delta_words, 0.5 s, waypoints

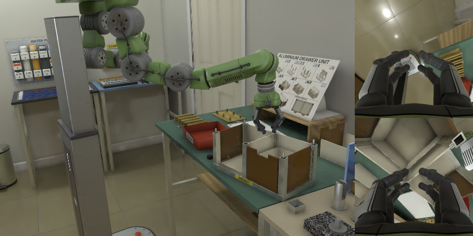R 315 433 1167, 9 99 6, -98 8 16, 20, tips 18 -18 146, 18 18 147, -18 18 146, -18 -18 146. L -216 385 1991, 0 100 0, 100 0 -6, 18, tips 18 17 146, 18 -17 146, -18 -17 146, -18 17 147. Base. Camera 621, -2 30 95, 100 6 0

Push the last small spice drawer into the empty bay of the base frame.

R right 28 up 1 away 70 cw 25 tipleft 4 close 1t500501499i500500500m500500500r500500500 L right 0 tipaway 0 open 1t500500500i500500500m500500500r500499500 B500500500
